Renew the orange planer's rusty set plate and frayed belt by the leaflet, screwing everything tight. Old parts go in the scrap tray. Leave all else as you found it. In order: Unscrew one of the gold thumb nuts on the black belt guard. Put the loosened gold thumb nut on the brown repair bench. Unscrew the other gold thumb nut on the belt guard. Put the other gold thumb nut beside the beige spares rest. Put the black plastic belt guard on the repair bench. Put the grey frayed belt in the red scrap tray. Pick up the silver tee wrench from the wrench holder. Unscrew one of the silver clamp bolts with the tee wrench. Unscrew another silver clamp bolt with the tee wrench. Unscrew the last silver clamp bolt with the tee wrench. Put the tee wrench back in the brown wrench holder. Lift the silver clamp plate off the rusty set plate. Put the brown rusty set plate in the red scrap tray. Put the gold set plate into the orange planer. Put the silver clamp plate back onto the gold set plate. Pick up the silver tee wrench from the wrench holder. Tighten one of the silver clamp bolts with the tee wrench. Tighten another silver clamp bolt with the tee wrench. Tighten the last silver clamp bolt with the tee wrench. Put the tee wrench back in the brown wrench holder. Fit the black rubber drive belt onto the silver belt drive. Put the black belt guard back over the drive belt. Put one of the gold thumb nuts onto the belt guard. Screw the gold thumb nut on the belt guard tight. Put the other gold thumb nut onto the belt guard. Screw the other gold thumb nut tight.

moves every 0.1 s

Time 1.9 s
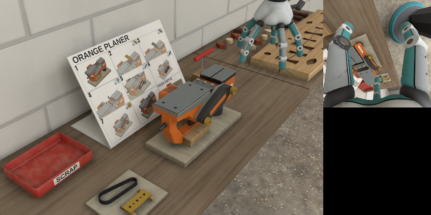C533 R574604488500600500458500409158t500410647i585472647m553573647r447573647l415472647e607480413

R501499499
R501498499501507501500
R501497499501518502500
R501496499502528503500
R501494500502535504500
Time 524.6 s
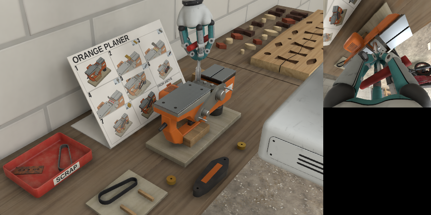C533 R526611497514598487570480432006t500491645i510498648m507510648r493510648l490497647e561486439

Ri500499500
Rt500500499i500499499m500500499r500500499l500500499
Rt500499499i501499499m501501499r499501499l499500499
Rt500495500i505498499m503504499r497504499l495498499
Rt500491501i508496499m505507498r495507498l492497499
Rt500487501i510496500m506508499r494508499l490496500
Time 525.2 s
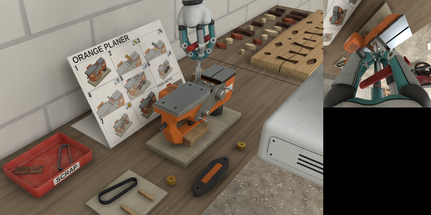C533 R526611498514598487570480432017t500485645i515496647m510514647r490515647l485496646e561486439

Rt500487501i511496500m506508500r494508500l489496500
Rt500487500i512496500m506508500r494508500l488496500
Rt500488500i512496500m506509500r493508500l488496500
Ri509497500m505507500r494507500l491497500
hold
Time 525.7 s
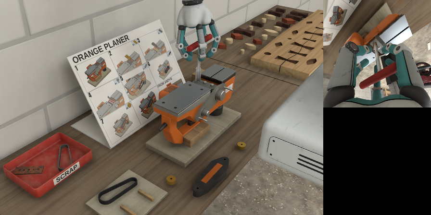C533 R526611498514598487570480432048t500467646i530490646m518525646r482525646l470491646e561486439

hold
Rm501501500
R501498499
R501497500
R501496500
R501495500
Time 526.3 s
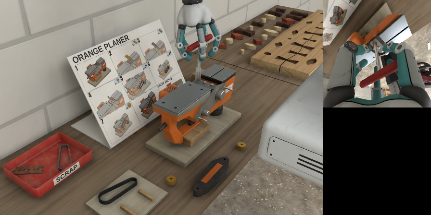C533 R526610498514598487570480432055t500465646i533489647m521529647r479529646l467489646e562485439

R500494500
R500493500
R500493501
R500493501
R500492501
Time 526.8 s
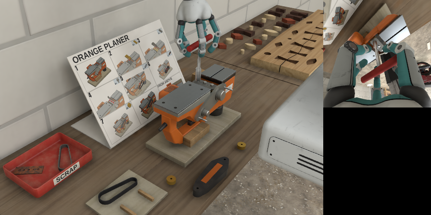C533 R526607498514598487570480432055t500465646i533489647m521529647r479529646l467489646e562485438

R499490501
R498487502
R497482503
R497476503
R497470503
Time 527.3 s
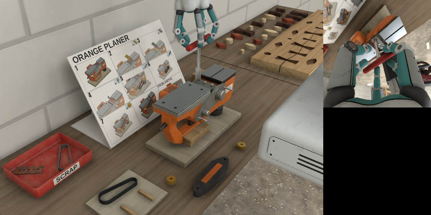C533 R524599499514598487570481432055t500465646i533489647m521529647r479529646l467489646e563483436

R498475502499493502500
R500486500498482503500
R502495499497468505500
R503498498495456507500
R503499498494450507500
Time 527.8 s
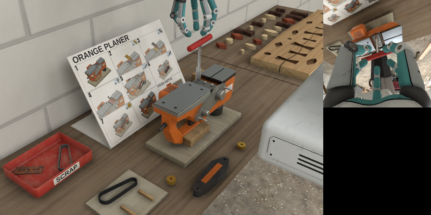C533 R523592500513598488590483460055t500465646i533489647m521529647r479529646l467489646e565480433

R503500498495448507500
R503500498495448508500
R503499498495448507500
R503499498495448507500
R503499498496447507500
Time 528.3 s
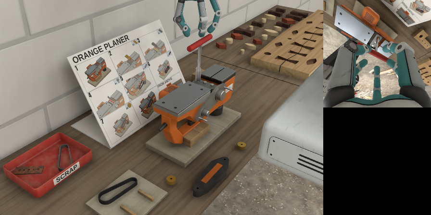C533 R524592499511599490579498561055t500465646i533489647m521529647r479529646l467489646e567479432

R503499498496447506500
R503499498496448506500
R503500497496448506500
R503499498497447506500
R503499498497447505500
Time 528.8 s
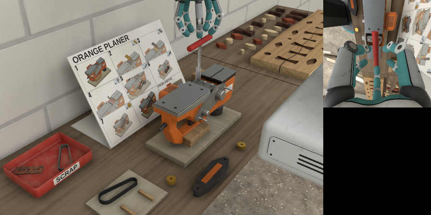C533 R525592498508599492494508599055t500465646i533489647m521529647r479529646l467489646e568477430

R503499498497447505500
R503499497497448505500
R503499498498448505500
R503500498498447504500
R503500498498447504500
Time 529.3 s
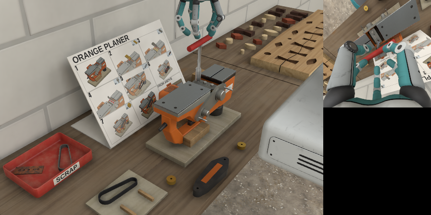C533 R526592497506600494414508550055t500465646i533489647m521529647r479529646l467489646e570476428

R502499498499447504500
R503498498499447504500
R503499497499447503500
R503500497499447503500
R503499498499447503500
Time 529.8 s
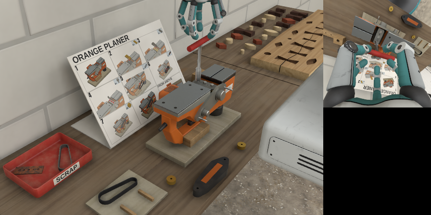C533 R527592496504600497406502465055t500465646i533489647m521529647r479529646l467489646e571475426

R503499498500447503500
R503499498500447503500
R503499498500447502500
R503499498501447502500
R503500498501447502500
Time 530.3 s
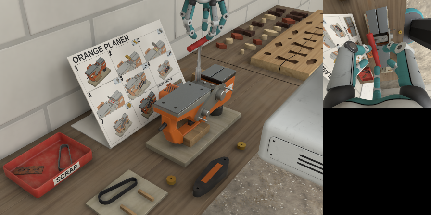C533 R528592496501600499487499401055t500465646i533489647m521529647r479529646l467489646e573474424

R503501498501452502500
R502507499501471501500
R501515499
R501524499500499500500
R501525499
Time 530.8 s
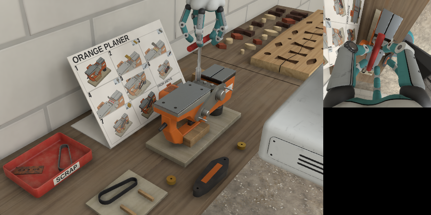C533 R528598495500600500532500405055t500465646i533489647m521529647r479529646l467489646e572475426

R502516499
hold
hold
hold
R499499499500519500500
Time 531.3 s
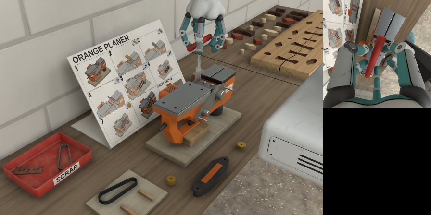C533 R529602495500600500532500405055t500465646i533489647m521529647r479529646l467489646e571476427

R498499498500539500500
R498499498500549500500
R498499498500551500500
R497499499500552500500
R496500499500553500500
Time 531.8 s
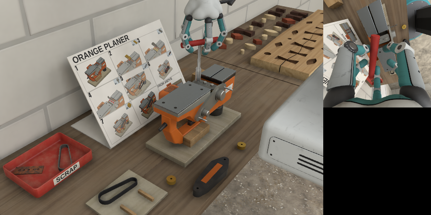C533 R527602494500600500450500413055t500465646i533489647m521529647r479529646l467489646e570476427

R497500500500553501500
R497499501500553501500
R498499502500553500500
R498499502500553500500
R499499503500553500500
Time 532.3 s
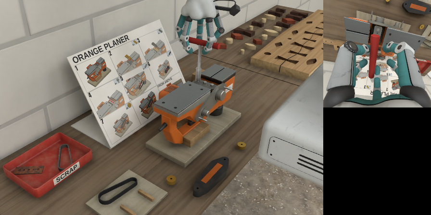C533 R525602495500600500400500493055t500465646i533489647m521529647r479529646l467489646e569477428

R500499503500553500500
R500500503500553500500
R501500504500553501500
R502499504500553501500
R503499503500553500500
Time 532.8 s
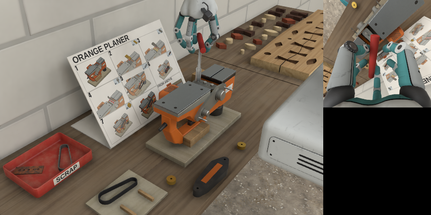C533 R525603497500600500439500579055t500465646i533489647m521529647r479529646l467489646e569477429

R503499503500553500500
R503499502500553500500
R504499502500553500500
R505499501500552501500
R505499501500552501500
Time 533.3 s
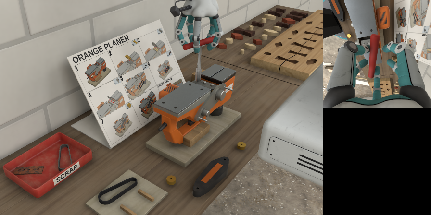C533 R526603499500600500532500595055t500465646i533489647m521529647r479529646l467489646e569478430

R505499500500553500500
R505500499500553500500
R505500498500553500500
R505499497500553500500
R504499497500553500500
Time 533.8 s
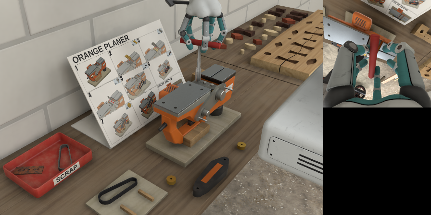C533 R528603498500600500596500526055t500465646i533489647m521529647r479529646l467489646e570477430

R503499496500553500500
R503499496500553500500
R502499496500551500500
R501500496500548500500
R501500496500535500500
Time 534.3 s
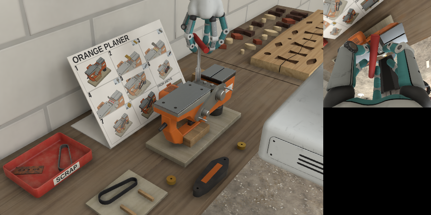C533 R529603497500600500578500437055t500465646i533489647m521529647r479529646l467489646e571476429

R501499498500516500500
R501499499500504500500
hold
R501499500
R501487500
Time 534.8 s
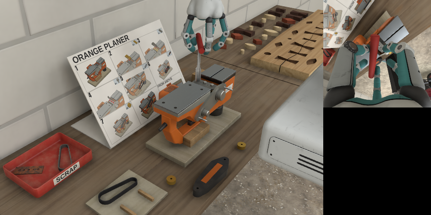C533 R529603496500600500568500426055t500465646i533489647m521529647r479529646l467489646e571476428

R501470500
R501468499500493500500
R501481499500483500500
R500493500500469500500
R499498501500456500500
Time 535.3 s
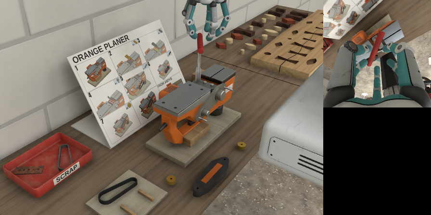C533 R529592496500600500584500445055t500465646i533489647m521529647r479529646l467489646e573473424

R499499500500449500500
R500499499500447500500
R500499499500446500500
R500499500500446500500
R500500500500447500500
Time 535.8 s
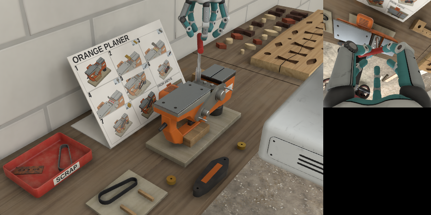C533 R528592496500600500592500539055t500465646i533489647m521529647r479529646l467489646e573474424

R500500500500447500500
R500499499500447500500
R499499500500447500500
R499499500500447500500
R500499500500446500500
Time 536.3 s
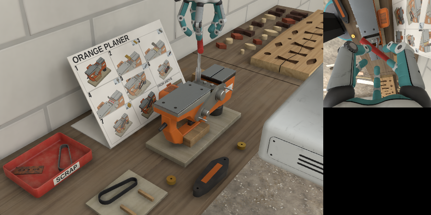C533 R527592496500600500519499598055t500465646i533489647m521529647r479529646l467489646e573474424

R500499499500446500500
R500500499500447500500
R500500500500447500500
R500499500500447500500
R499499500500446500500
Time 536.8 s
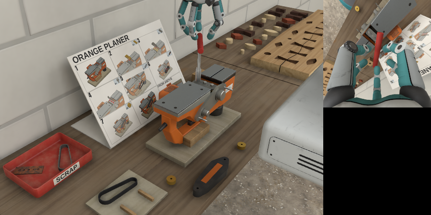C533 R527592496500600500428500570055t500465646i533489647m521529647r479529646l467489646e573474424

R499499499500446500500
R500499499500447500500
R500499500500447500500
R500499500500447500500
R500500500500446500500
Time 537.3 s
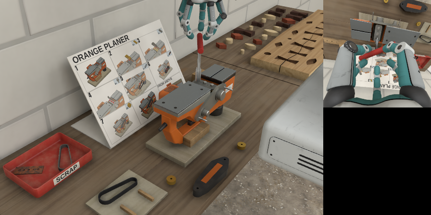C533 R526592496500600500402500478055t500465646i533489647m521529647r479529646l467489646e572474424

R499500499500446500500
R499499499500447500500
R500499500501447500500
R500499500501447500500
R500499499500447500500
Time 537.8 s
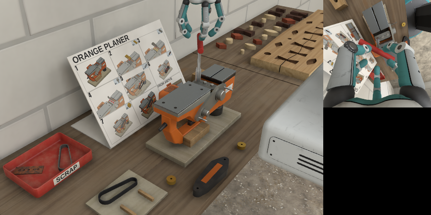C533 R525592497500600500465500407055t500465646i533489647m521529647r479529646l467489646e572474424

R499499500500446500500
R500501500500450500500
R500507500500469500500
R501514499500488500500
R501522500
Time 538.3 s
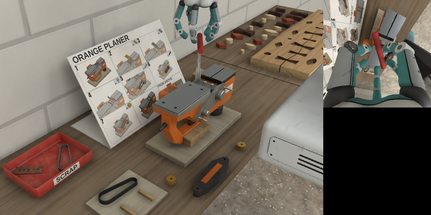C533 R524595496500600500531500405055t500465646i533489647m521529647r479529646l467489646e571475426

R501525500500504500500
R502517501500520500500
R502506502501537501500
R503499503501548501500
R504498502500553500500
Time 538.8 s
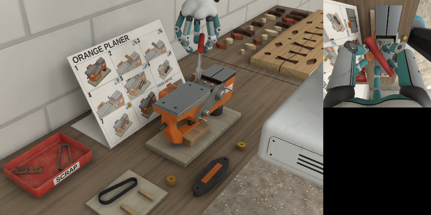C533 R525603497500600500495500400055t500465646i533489647m521529647r479529646l467489646e569477430

R504499503500555500500
R504500502500555500500
R504499501500555500500t500500501
R505499500500555500500
R506499500500555500500
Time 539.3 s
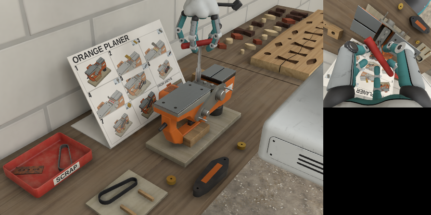C533 R527603499500600500408500460055t500464647i533489647m521529647r479529646l467489646e569477430

R505499499500554500500
R505499498500553500500
R504500497500552500500
R504500497500552501500
R503499497500553501500
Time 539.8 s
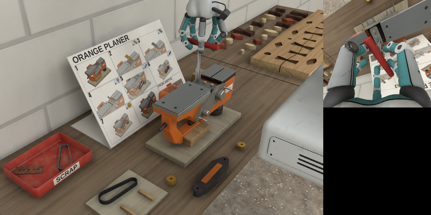C533 R529603498500600500416500554055t500464647i533489647m521529647r479529646l467489646e570477429

R503499496500553500500
R502499496500552500500
R501499495500552500500
R500499495500553500500
R499499496500553500500
